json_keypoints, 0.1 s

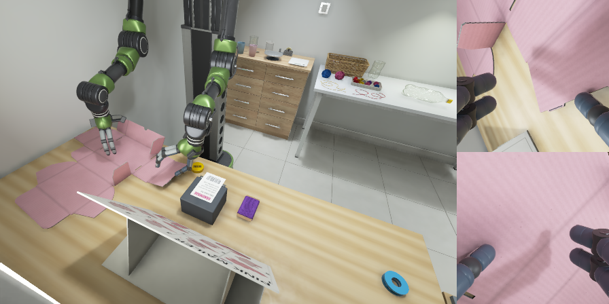R 584 -74 37, 28 31 -91, 60 68 42, 67, tips 0 -43 145, 12 41 146, -12 41 146. L 594 222 70, 45 -57 -69, -40 56 -73, 71, tips 0 47 146, 12 -41 147, -12 -41 147. Base. Camera 1028 607 619, -72 -26 -64, -39 92 7
{"right": {"points": [549.6, -111.3, 145.7, 557.7, -103.7, 18.6, 609.5, -44.4, 55.1], "thumb": [0.0, -43.0, 145.0], "index": [11.5, 40.9, 146.4], "middle": [-11.5, 40.9, 146.4]}, "left": {"points": [540.1, 290.3, 152.7, 575.7, 247.1, 37.2, 612.3, 196.5, 103.2], "thumb": [0.0, 47.3, 145.5], "index": [11.5, -40.7, 146.8], "middle": [-11.5, -40.8, 146.8]}, "base": [0.0, 0.0, 0.000]}

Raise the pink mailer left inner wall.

{"right": {"points": [544.7, -114.0, 129.1, 551.1, -106.8, -0.6, 610.2, -39.7, 44.8], "thumb": [0.0, -55.9, 146.0], "index": [11.5, 41.2, 146.4], "middle": [-11.5, 41.2, 146.4]}, "left": {"points": [538.5, 268.9, 176.2, 575.5, 220.0, 66.6, 606.3, 179.2, 120.2], "thumb": [0.0, 38.3, 145.5], "index": [11.5, -41.1, 146.8], "middle": [-11.5, -41.1, 146.8]}}
